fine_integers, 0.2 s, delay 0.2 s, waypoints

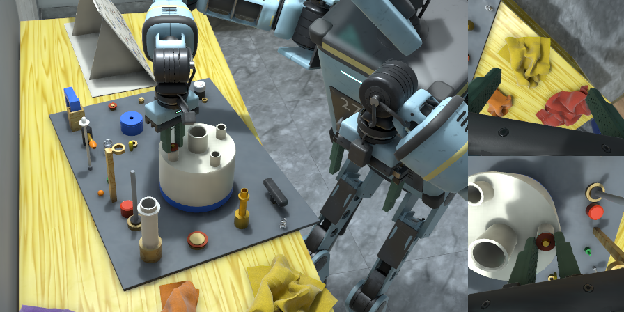R 474 -277 1006, 0 1 -100, 100 -4 0, 23. L 400 161 1162, 0 0 -100, 0 100 0, 110. Base. Camera 1127 541 1911, -54 -52 -67, -73 68 6
47369,-27664,100551,-22585,-21768,-95,2298,39970,16140,116230,-3,-31412,64,11000,0,0,0

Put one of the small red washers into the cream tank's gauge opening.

47383,-27624,100494,-22594,-21727,-132,3298,39982,16148,116229,-13,-31396,29,11000,-39,-31,-3
